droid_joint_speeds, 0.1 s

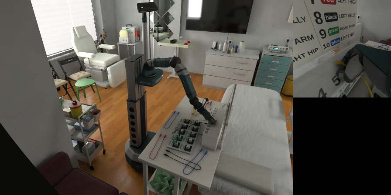R joints 24 66 82 -24 59, 747 -269 972, 66 27 -71, 39 -92 1, 1, tips 19 35 106, 19 59 107, 6 43 70. Torso joints 798. Base. Camera 770 -1611 1915, -37 79 -49, 91 41 -3

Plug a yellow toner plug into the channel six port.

[0.00, 0.00, 0.00, 0.00, 0.00, 1.00, 0.000, 0.000, 0.000, 0.000, 0.000, 0.000, 0.002, 0.002, -0.012, 0.000, 0.000, 0.000, 0.00]
